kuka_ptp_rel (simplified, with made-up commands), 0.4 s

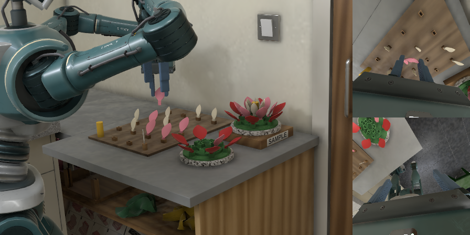R joints 116 45 -86 124 -62 98 -99, 321 -145 1148, 0 0 -100, 0 -100 0, 110. L joints 107 56 -117 83 -80 79 -99, 511 385 982, 0 2 -100, 85 -53 -1, 36. Torso joints 426. Base. Camera -133 -1489 1472, 34 90 -28, 93 -37 -6

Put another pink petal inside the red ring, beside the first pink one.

L: PTP_REL {A1 1.76, A2 -9.63, A3 -1.81, A4 7.16, A5 2.18, A6 -2.17, A7 57.21}
L: GRIP(32.0)
